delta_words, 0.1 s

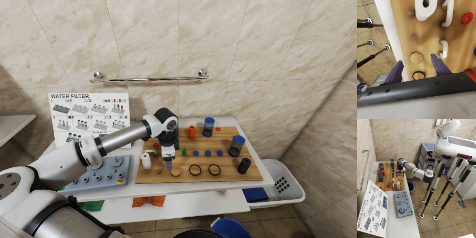R -44 513 353, -1 100 -1, -14 1 99, 72. Base. Head 20 39. Camera 1432, 0 63 78, 100 0 0

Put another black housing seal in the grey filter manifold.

R right 56 down 21 tipaway 0 B500500500
